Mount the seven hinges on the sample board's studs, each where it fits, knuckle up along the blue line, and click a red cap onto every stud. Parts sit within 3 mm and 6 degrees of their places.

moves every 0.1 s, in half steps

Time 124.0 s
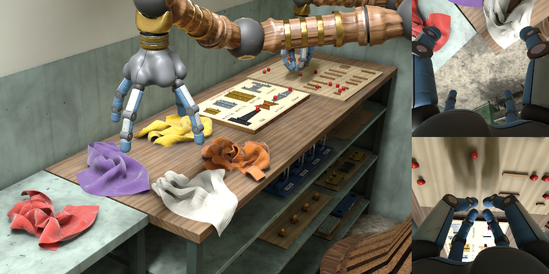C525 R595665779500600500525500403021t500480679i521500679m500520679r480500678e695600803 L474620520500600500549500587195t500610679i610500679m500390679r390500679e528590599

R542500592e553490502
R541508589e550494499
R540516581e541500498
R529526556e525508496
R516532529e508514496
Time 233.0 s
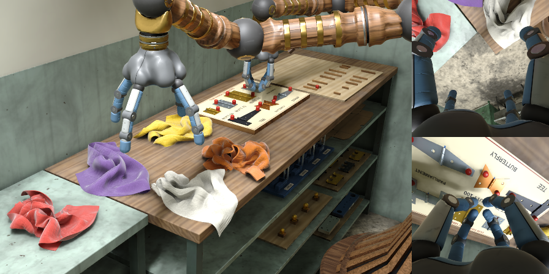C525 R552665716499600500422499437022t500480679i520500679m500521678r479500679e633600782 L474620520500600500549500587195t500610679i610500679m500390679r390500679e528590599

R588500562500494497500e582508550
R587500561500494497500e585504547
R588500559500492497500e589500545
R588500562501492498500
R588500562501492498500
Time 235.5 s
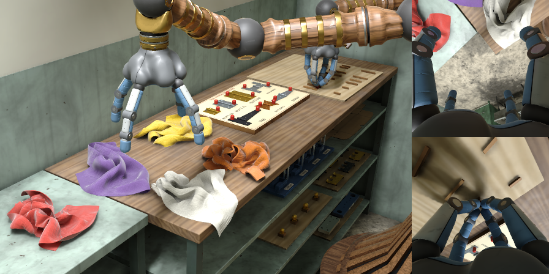C525 R615675761500600500444500417009t500486679i514500679m500515679r486500679e711601802 L474620520500600500549500587195t500610679i610500679m500390679r390500679e528591599

R512504487t500501500i498500499m500498499r503500499
R517500483t500504498i494500497m500494497r507500497
R521500481t500501499i498500499m500498499r503500498
R521500481t500499501i501500502m500500502r498500501
R519500481t500495501i505500501m500505502r494500501
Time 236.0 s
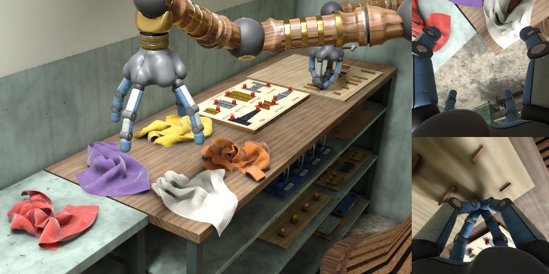C525 R619676757500600500444500417006t500487678i512500678m500513678r488500678e714602801 L474620520500600500549500587195t500610679i610500679m500390679r390500679e528591599

R511498488t500492501i508500501m500508501r491500501
R505500496r491500500
hold
Rr498500500
Ri501500500
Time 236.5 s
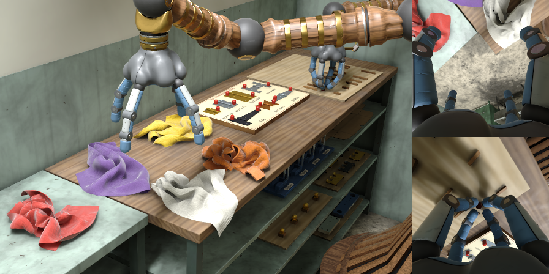C525 R620676755500600500444500417022t500479679i520500679m500521679r479500678e714602801 L474620520500600500549500587195t500610679i610500679m500390679r390500679e528591599

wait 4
R501500498
hold
hold
hold
R499502504
R497508508
R499512504
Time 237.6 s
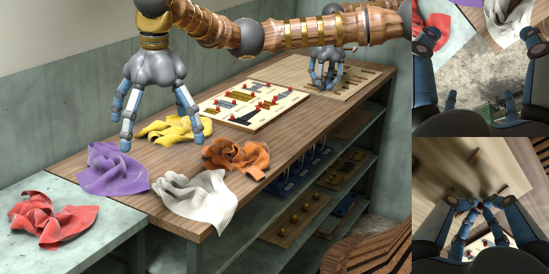C525 R620677756500600500444500417022t500479679i520500679m500521679r479500678e714603801 L474620520500600500549500587195t500610679i610500679m500390679r390500679e528591599

R502512501
hold
hold
Rt500505500i495500500m500495500r504500500
hold
Rt500505500i495500500r504500500
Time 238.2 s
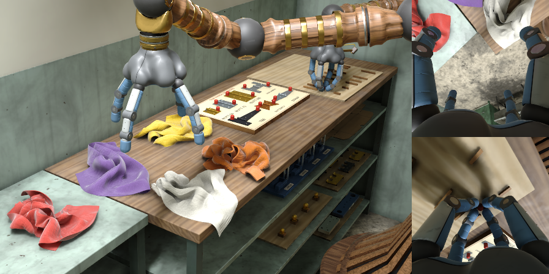C525 R620678756500600500444500417015t500483679i518500679m500518679r481500679e714603800 L474620520500600500549500587195t500610679i610500679m500390679r390500679e528591599

Rt500505500i495500500m500495500r505500500
Rt500505500i495500500m500495500
Rt500500499i495500500m500499500r502500500
Rt500506496i492500495m500492495r508500495
Rt500515490i479500486m500479486r521500486
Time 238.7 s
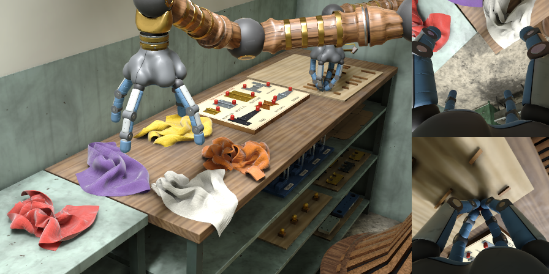C525 R620678756500600500444500417011t500485679i513500680m500516679r484500679e714603800 L474620520500600500549500587195t500610679i610500679m500390679r390500679e528591599

Rt500523485i469500476m500467476r532500477
Rt500524484i467500474m500466475r534500475
Ri467500475r533500476
R501500498i468500476
hold
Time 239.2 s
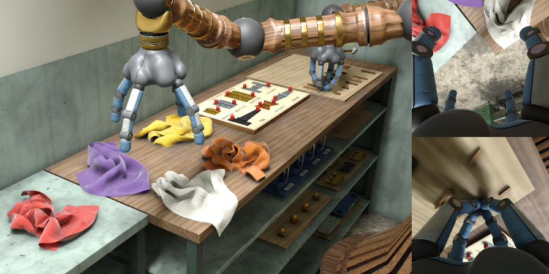C525 R620678756500600500444500417007t500488678i512500678m500514678r485500678e714604800 L474620520500600500549500587195t500610679i610500679m500390679r390500679e528591599

hold
hold
R503476500
R497452498
R475438484
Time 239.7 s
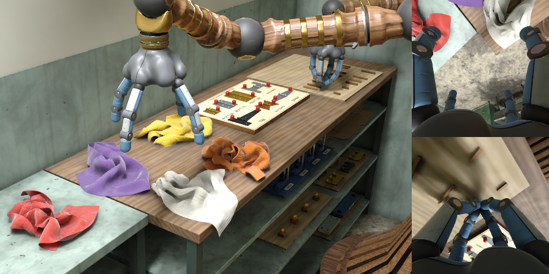C525 R619672755500600500444500417007t500488678i512500678m500514678r485500678e713601801 L474620520500600500549500587195t500610679i610500679m500390679r390500679e528591599

R452440470
R429462458e396486511
R415486450e379494503
R410498447
R411500445
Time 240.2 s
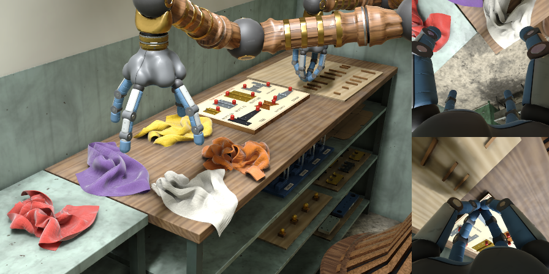C525 R597665743501600500444501417007t500488678i512500678m500514678r485500678e686598803 L474620520500600500549500587195t500610679i610500679m500390679r390500679e528591599

R413498446
R413498446
R412498448
R412500448e399498466
R412500448e402494461
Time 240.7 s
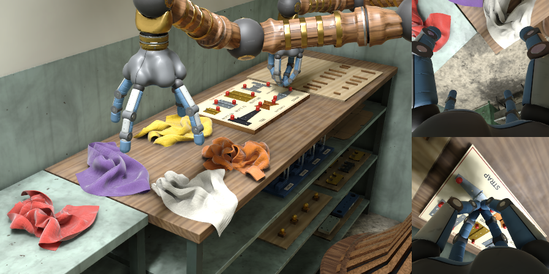C525 R572665728501600500444501417007t500488678i512500678m500514678r485500678e655599795 L474620520500600500549500587195t500610679i610500679m500390679r390500679e528591599

R412498448e406496456
R413498449e409498451
R413498449e414498448
R413498449e416498442
R412500448e419494438
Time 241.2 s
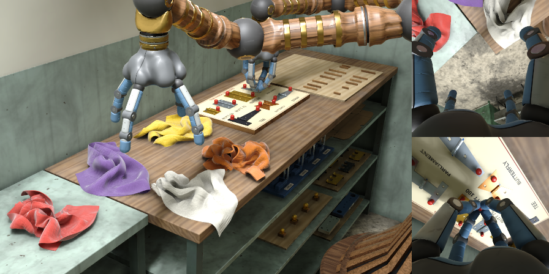C525 R547665713501600500444501417007t500488678i512500678m500514678r485500678e630598781 L474620520500600500549500587195t500610679i610500679m500390679r390500679e528590599

R411500450e421492435
R411498450e427488434
R413498449
R412498451
R412498451
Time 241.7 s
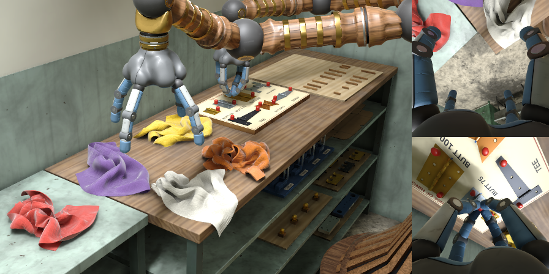C525 R522665699502600500444501417007t500488678i512500678m500514678r485500678e609595761 L474620520500600500549500587195t500610679i610500679m500390679r390500679e528591599

R412500451e437486410
R415508453e442488406
R423518459e451496407
R450532473
R477536491
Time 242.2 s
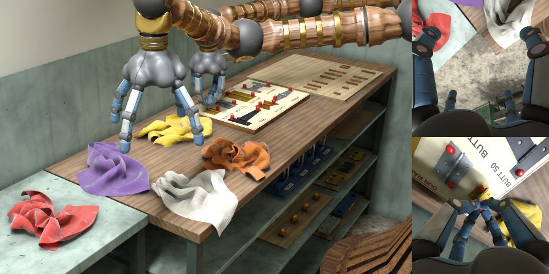C525 R503671687502600500444501417007t500488678i512500678m500514678r485500678e595593738 L474621520500600500549500587195t500610679i610500679m500390679r390500679e528591599

R496524502
Rt499522485m500466474r533500475
hold
hold
hold
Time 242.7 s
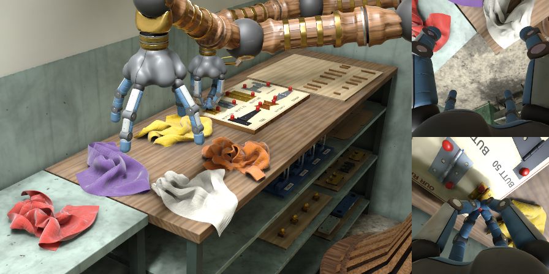C525 R503673688500600500444500417007t500487678i512500678m500514678r486500678e595595737 L474620520500600500549500587195t500610679i610500679m500390679r390500679e528590599

hold
hold
R503496502
hold
R503498502t499522485i469501477m500466475
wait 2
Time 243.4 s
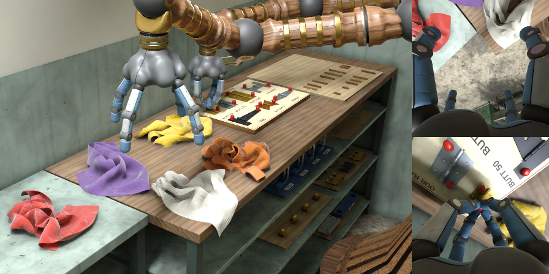C525 R503673688500600500444500417007t500487678i512500678m500514678r486500678e596595737 L474620520500600500549500587195t500610679i610500679m500390679r390500679e528590599

R503504500
R503510500t499517489i476501483m500474482r526500482
Rt500506497i491500495m500490495r509500495
Rt500499500i501500500m500501500r499500500
Rt500499500i501500500m500501500r499500500
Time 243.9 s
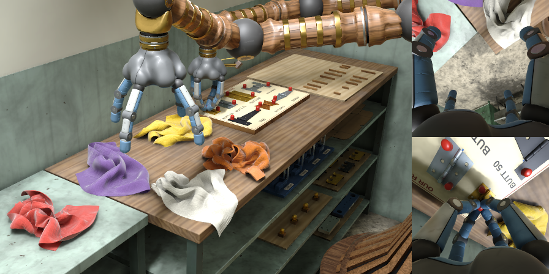C525 R503674688500600500444500417009t500486678i513500678m500515679r484500678e596596737 L474620520500600500549500587195t500610679i610500679m500390679r390500679e528590599

Rt500498499i501500499m500501499r499500499
Rt500498499i501500499m500502499r498500499
Rt500496499i503500499m500504499r496500499
Rt500497500i504500500
Ri504500500m500502500r498500500
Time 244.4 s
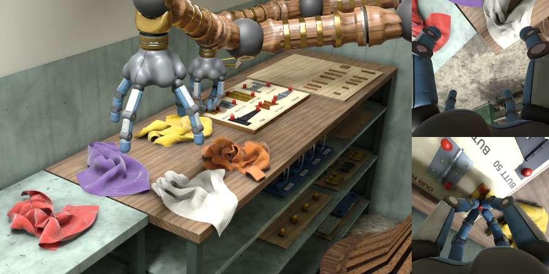C525 R503674688500600500444500417017t500482678i517500677m500519678r481500677e596596737 L474620520500600500549500587195t500610679i610500679m500390679r390500679e528590599

Rt500498501i503500501m500501501r500500501
Ri502500501r500500501
Ri502500501m500501501r500500501
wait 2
R504482501500498500500
R504468501502496501500t500499500
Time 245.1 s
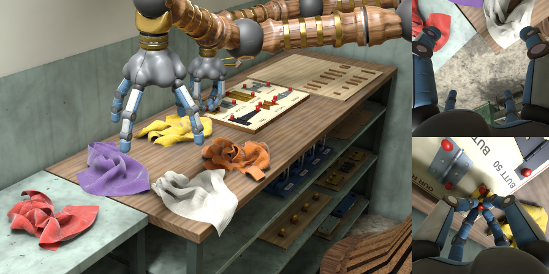C525 R503673688500600500444500417021t500480678i520500679m500520679r480500679e596595737 L474620520500600500549500587195t500610679i610500679m500390679r390500679e528590599

R503472500508486503500
R502484497512476504500
R502488497515470503500e491478486
R504488498515466503500
R504488498516466502500
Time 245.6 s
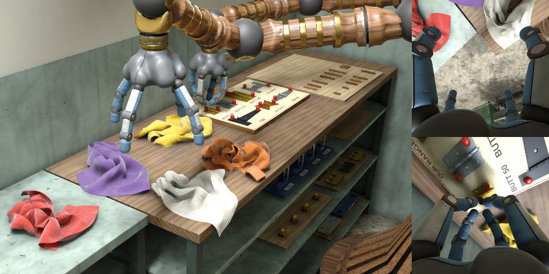C525 R503668688496599511464508407022t500479678i520500679m500521679r480500679e594590737 L474621520500600500549500587195t500610679i610500679m500390679r390500679e528591599

R504488498517468500500
R505488496517468500500
R504488498517468500500
R504486498518468499500
R504488498520468497500e487480473
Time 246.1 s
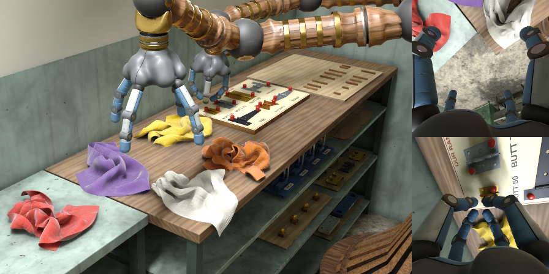C525 R503665688491596525494524403022t500479678i520500679m500521679r480500679e593586734 L474620520500600500549500587195t500610679i610500679m500390679r390500679e528591599

R504488498518468496500e489480477
R505488496518470496500e491480479
R505490496518470496500
R502488497519472494500
R503492500516478495500
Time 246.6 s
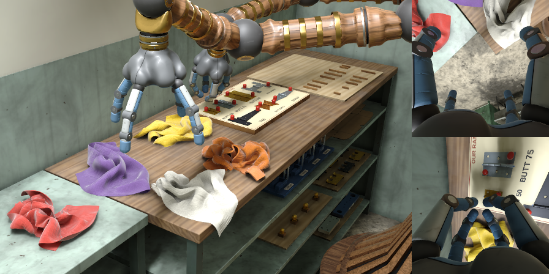C525 R503663687486591538523540412022t500479678i520500679m500521679r480500679e590580729 L474620520500600500549500587195t500610679i610500679m500390679r390500679e528591599

R503492500510484497500
R503494502504492498500
hold
R503498500
hold
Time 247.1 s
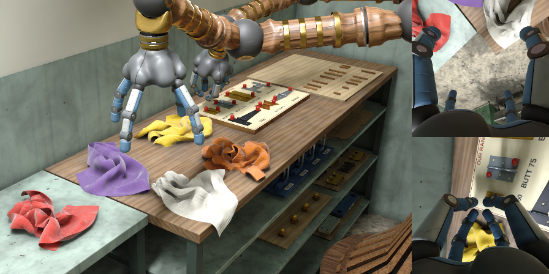C525 R503662687485590541531544415022t500479678i520500679m500521679r480500679e590579728 L474620520500600500549500587195t500610679i610500679m500390679r390500679e528591599

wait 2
Rt500503500i501500501m500501501r499500501
Rt500514499i500501502m500500502r500501502
Rt500534491i507503508m500507508r495502507
Rt500543483i506504508m499508509r486503510
Rt500537481i511504508m499511508r492503507
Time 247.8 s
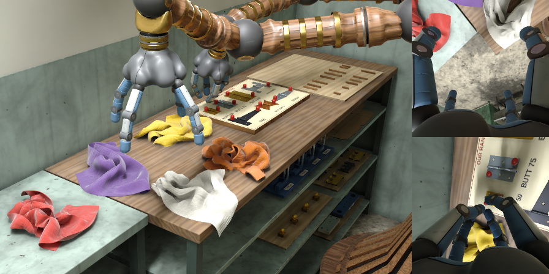C525 R503662687485590541530544415000t500510672i527503686m500528686r473502686e590579728 L474620520500600500549500587195t500610679i610500679m500390679r390500679e528591599

Rt500519488i504503503m499504503r500502502
Rt500506495m500498500r502501500
Rt500499500i498500499m500494498r502500499
Rt500495503i494498491m500485488r507499491
Rt500490507i495496472m501493470r503497471
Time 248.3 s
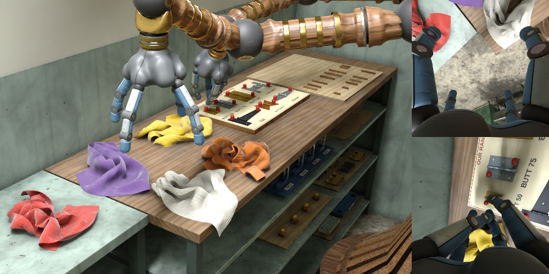C525 R503662687485590541530544415000t500524663i528505687m499529687r473504686e590579728 L474620520500600500549500587195t500610679i610500679m500390679r390500679e528591599

Rt500485510i502495452m501503451r499497452
Rt500478515i512497453m501505455r488497454
Rt500480513i512498474m501497465r486499472
Rt500487507m500503485
Rt500495503i504500496m500503493
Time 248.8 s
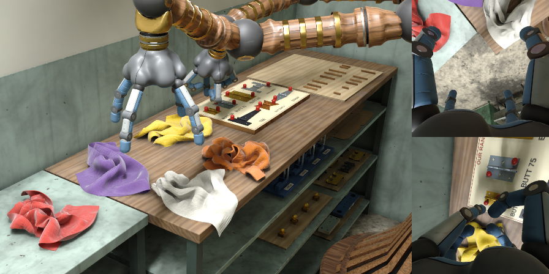C525 R503662687485590541530544415009t500503676i532500636m500532636r468500633e590579728 L474620520500600500549500587195t500610679i610500679m500390679r390500679e528591599

Rr498500499
R504508501500496500500i501500497
R504524501500488500500
R504534501500484500500
R504534501500486500500
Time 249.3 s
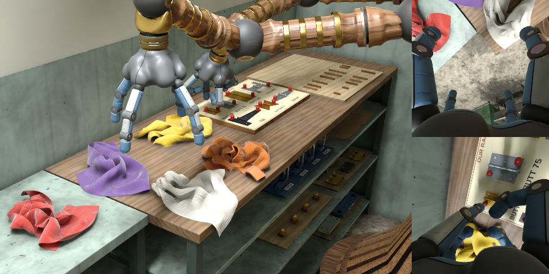C525 R503666687482590540537544418014t500500679i534500632m500534632r466500632e590581729 L474620520500600500549500587195t500610679i610500679m500390679r390500679e528591599

R504530501
R504524501
R502528504
R497540510e501518491
R499540512e500520490
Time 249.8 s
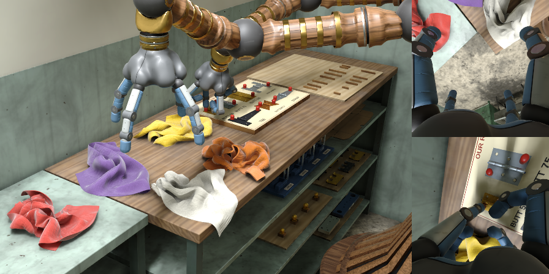C525 R503673688480590540539544419013t500502678i534500632m500534632r466500632e591585729 L474620520500600500549500587195t500610679i610500679m500390679r390500679e528591599

R502538507500498500500
R504520501t500496502
R508490493
R521472495t500496502
R542468501
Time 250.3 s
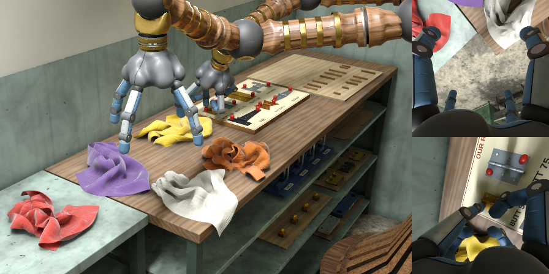C525 R504671687480590540540544420015t500499679i534500632m500534632r466500632e591584731 L473621520501600500549500587195t500610679i610500679m500390679r390500679e528591599

R555478503t500500501e509488529
R551496505t500501500e510496524
R535512503t500502499e506508512 L504498501
R516520502e501516498
R502528504e499518492
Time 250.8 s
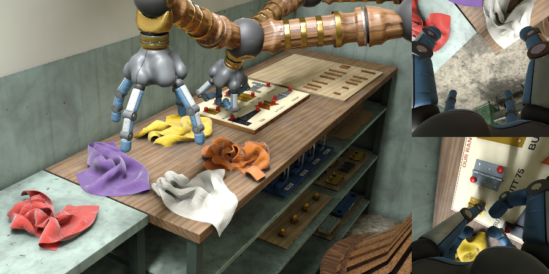C525 R514671688480590540539545420014t500500679i534500632m500534632r466500632e594583738 L474620520500600500549500587195t500610679i610500679m500390679r390500679e528590599

R496540512e500524493
R499540512e500524493
hold
R506520502t500497502
R508490496t500496502
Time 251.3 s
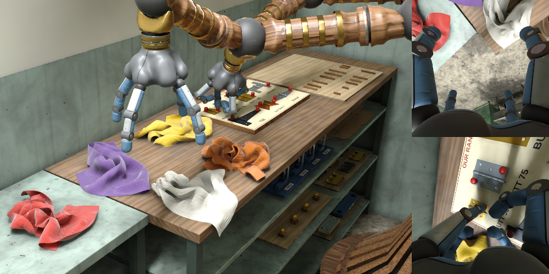C525 R513673689479589540539545420013t500502678i534500632m500534632r466500632e594584737 L475620520500600500549500587195t500610679i610500679m500390679r390500679e528591599

R508472503
R505470524t500498501
R502476548t500501500
R499488569e517490537
R498500568e517492535
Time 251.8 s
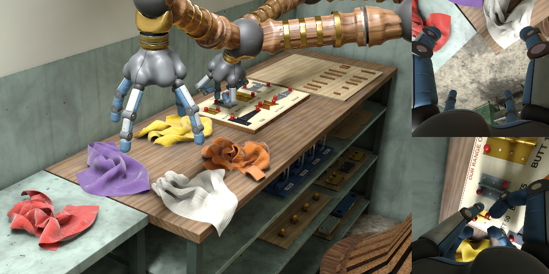C525 R513668698480590540539544420015t500500679i534500632m500534632r466500632e597581745 L474620520500600500549500587195t500610679i610500679m500390679r390500679e528590600

R497508548e512504521
R498514526
R500516510
R502528507
R500540510
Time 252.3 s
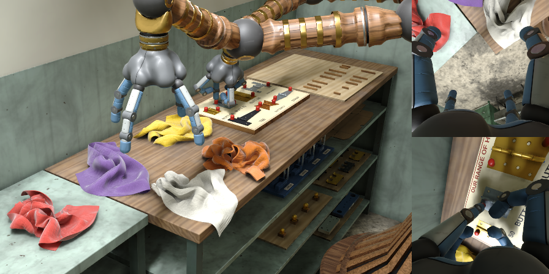C525 R512673705480590540539545420014t500500679i534500632m500534632r466500632e599583748 L474620520500600500549500587195t500610679i610500679m500390679r390500679e528590599

R499540512t500499500
R501538508t500498501
R504520501t500496502
R509490494e498492499
R518472493t500496502e501478506
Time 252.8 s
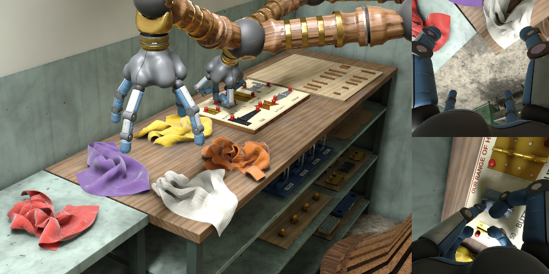C525 R512673705480590540540545420014t500501678i534500632m500534632r466500632e599583748 L474621520500600500549500587195t500610679i610500679m500390679r390500679e528591599

R534470498
R556476498t500500499
R572488500t500501499
R566500501t500502499
R548510503t500501500
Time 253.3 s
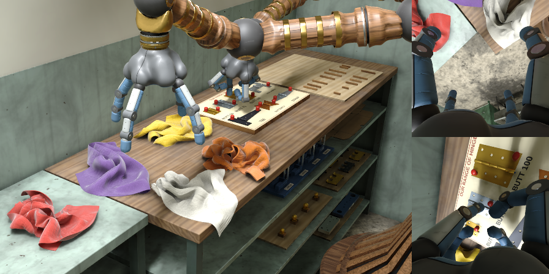C525 R526668705479589540539545420015t500499679i534500632m500534632r466500632e604580756 L474620520500600500549500587195t500610679i610500679m500390679r390500679e528591599

R527514500
R512518501
R502528504e496512492
R497542510
R499538509
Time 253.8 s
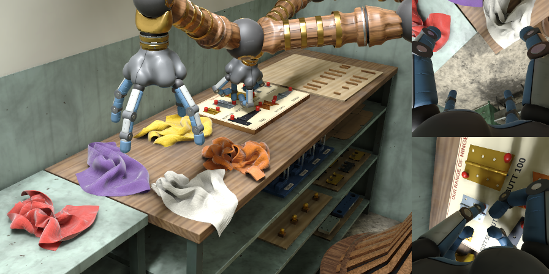C525 R528673706479589540539545420013t500502677i534500632m500534632r466500632e604582757 L474620520500600500549500587195t500610679i610500679m500390679r390500679e528590599

R502538507
R503520502t500497502
R506490495
R505472479t500497502
R502470460
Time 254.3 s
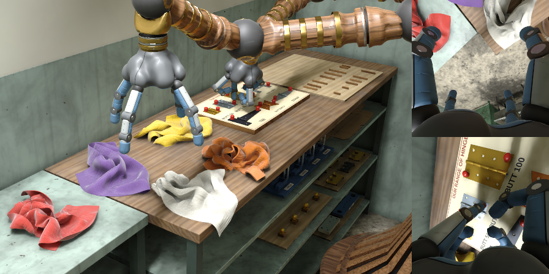C525 R528671704480590540539544420015t500499679i534500632m500534632r466500632e604582757 L473621520501600500549500587195t500610679i610500679m500390679r390500679e528591599

R501478431t500501500e468494449
R498488404t500501499e457500427
R495496392e455506415
R492500392
R494502409
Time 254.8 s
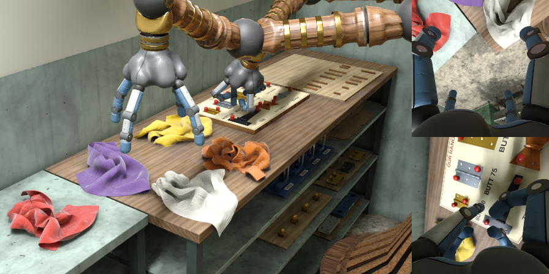C525 R526668679480590540539545420015t500500679i534500632m500534632r466500632e594582738 L474621520500600500549500587195t500610679i610500679m500390679r390500679e528591599

R497508436
R500512466
R502516487
R502528501
R497542510
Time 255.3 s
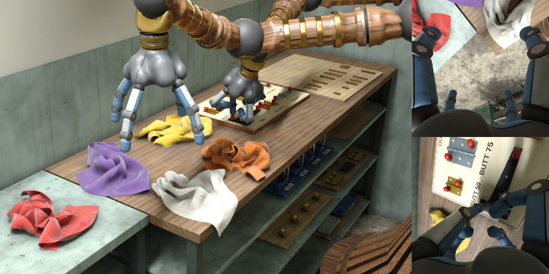C525 R526673670480590540539545420015t500499679i534500632m500534632r466500632e591586730 L474620520500600500549500587195t500610679i610500679m500390679r390500679e528591600

R497540510e501516496
Rt500500501e501516496
R503520502t500500501
R506490495t500498502
R508476493t500497501
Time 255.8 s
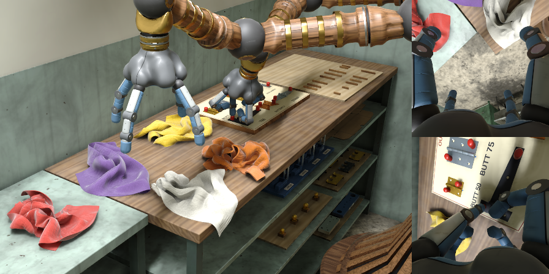C525 R525672670480590540539545420013t500501678i534500632m500534632r466500632e591585730 L474621520500600500549500587195t500610679i610500679m500390679r390500679e528591599

R505478496t500498501
Rt500499500
hold
hold
R518492516e505492516
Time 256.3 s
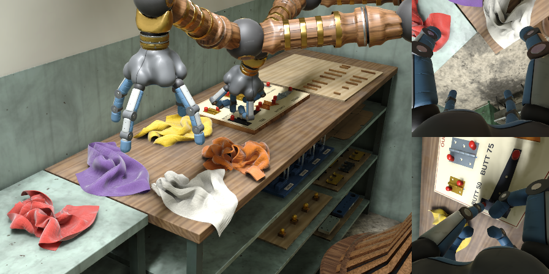C525 R526670670480590540539544420015t500499679i534500632m500534632r466500632e591584730 L474620520500600500549500587195t500610679i610500679m500390679r390500679e528591599

R538488533e513488539
R558490552e524492562
R572496565e533500574
R575498570e539500578
R573500566500502497500e538496570
